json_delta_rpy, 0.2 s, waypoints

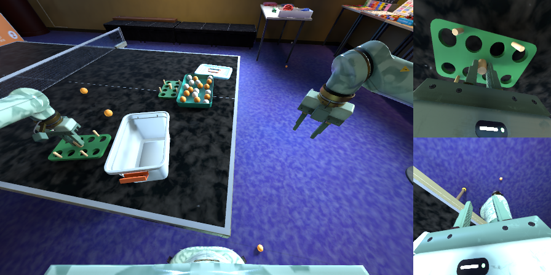R 487 -330 962, 1 0 -100, -66 -75 0, 46. L 538 563 828, 0 0 -100, -7 100 0, 19. Base. Head 0 50. Camera 171 1 1301, 64 0 -77, 0 -100 0

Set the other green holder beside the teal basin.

{"right": {"position": {"x": -0.2, "y": -0.3, "z": 0.0}, "rotation": {"roll": 0.0, "pitch": -0.1, "yaw": 0.1}}, "left": {"position": {"x": -0.5, "y": 0.1, "z": 52.4}, "rotation": {"roll": -0.1, "pitch": 0.0, "yaw": 0.0}, "grip": 0.00}, "base": {"forward": 0.0, "left": -0.1, "turn_left": 0.0}}
